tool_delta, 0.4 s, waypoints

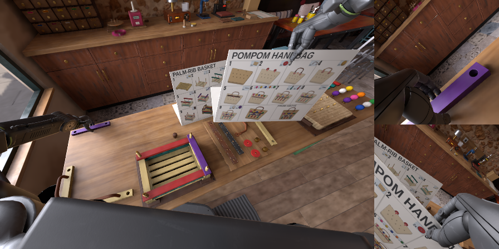R 339 192 421, 2 99 -10, -14 10 99, 0, tips 13 30 104, 21 41 105, 3 39 103, -10 40 101, -22 39 91. L -551 590 417, 0 100 0, 37 0 -93, 34, tips 12 -16 105, 18 -63 105, 3 -62 105, -10 -63 102, -23 -65 92. Base. Camera 604, 0 80 60, 100 0 0

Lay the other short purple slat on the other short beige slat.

R500500499500500500500t503526487i496489495m501488492r500500500l500500500 L500500500500500500488t500495500i500510500m500510500r500510500l500510500 B500500500
